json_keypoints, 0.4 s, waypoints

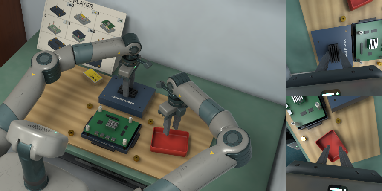R 621 -230 895, 0 0 -100, 88 -47 0, 38. L 738 15 895, -1 0 -100, -100 -2 1, 40. Base. Camera -455 -482 2214, 65 23 -72, 40 -91 7
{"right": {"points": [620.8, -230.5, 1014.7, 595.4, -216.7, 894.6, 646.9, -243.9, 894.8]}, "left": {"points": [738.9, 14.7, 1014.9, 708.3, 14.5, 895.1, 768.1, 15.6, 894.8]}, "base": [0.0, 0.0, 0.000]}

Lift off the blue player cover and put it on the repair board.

{"right": {"points": [620.3, -230.0, 1015.1, 595.0, -216.4, 895.0, 646.5, -243.6, 895.2]}, "left": {"points": [742.2, 14.9, 987.4, 718.0, 14.9, 867.4, 766.6, 15.7, 867.4]}, "base": [-0.1, -0.1, 0.000]}
